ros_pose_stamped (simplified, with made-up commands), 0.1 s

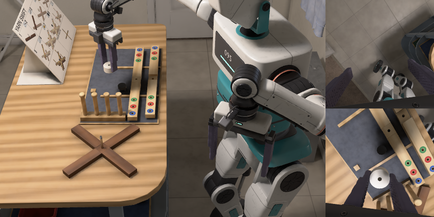R 448 -371 161, -1 0 -100, -45 89 0, 42. L 310 391 321, 0 0 -100, 67 -74 0, 128. Base. Camera 789 1193 1287, -25 -72 -65, -94 35 -3
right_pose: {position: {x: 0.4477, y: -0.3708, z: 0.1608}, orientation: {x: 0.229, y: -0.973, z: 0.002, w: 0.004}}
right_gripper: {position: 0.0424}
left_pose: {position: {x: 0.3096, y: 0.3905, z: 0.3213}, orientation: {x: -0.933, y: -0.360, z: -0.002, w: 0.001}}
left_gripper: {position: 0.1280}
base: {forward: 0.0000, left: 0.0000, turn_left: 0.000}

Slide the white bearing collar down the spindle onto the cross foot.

right_pose: {position: {x: 0.4688, y: -0.3135, z: 0.1768}, orientation: {x: 0.230, y: -0.973, z: -0.001, w: 0.001}}
right_gripper: {position: 0.0324}
left_pose: {position: {x: 0.3095, y: 0.3907, z: 0.3211}, orientation: {x: -0.933, y: -0.361, z: -0.002, w: 0.000}}
base: {forward: -0.0002, left: 0.0000, turn_left: 0.000}
